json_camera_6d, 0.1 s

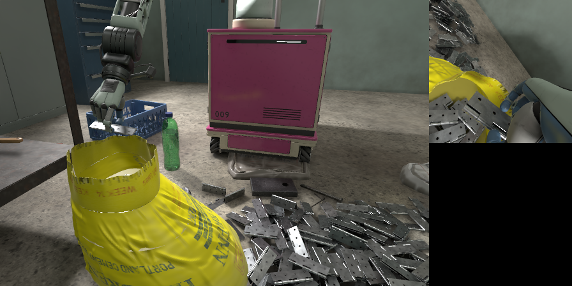R -241 -32 649, -10 91 39, -6 39 -92, 18, tips 14 18 91, 14 60 92, 5 37 53, -9 37 47, -18 35 43. Camera 599, 0 -93 -38
{"arm": {"position": [-0.241, -0.032, 0.649], "rotation": [0.993, 0.114, -0.021, -0.064, 0.387, -0.920], "gripper": 0.018, "thumb": [0.014, 0.018, 0.091], "index": [0.014, 0.060, 0.092], "middle": [0.005, 0.037, 0.053], "ring": [-0.009, 0.037, 0.047], "little": [-0.018, 0.035, 0.043]}}

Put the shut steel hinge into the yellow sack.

{"arm": {"position": [-0.240, -0.015, 0.656], "rotation": [0.993, 0.116, -0.030, -0.073, 0.389, -0.919], "gripper": 0.004, "thumb": [0.013, 0.024, 0.089], "index": [0.016, 0.051, 0.088], "middle": [0.005, 0.037, 0.054], "ring": [-0.009, 0.036, 0.047], "little": [-0.018, 0.035, 0.043]}}
